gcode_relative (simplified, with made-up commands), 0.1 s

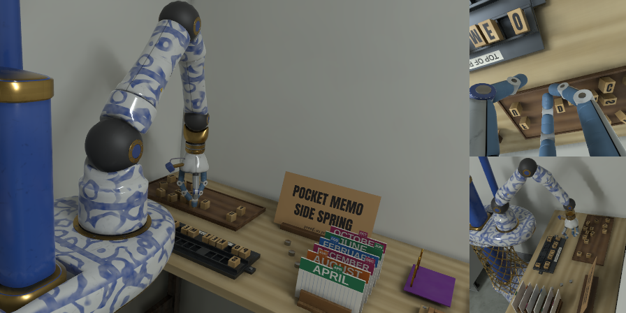R 479 88 79, 3 -1 -100, 73 69 1, 26, tips 0 -43 146, 9 5 146, -9 5 147. Base. Camera -536 -602 611, 84 46 -30, 51 -86 10

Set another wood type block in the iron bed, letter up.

G91 G1 X7.9 Y24.1 Z0.4 A-0.1 B0.0 C4.1 S26.6
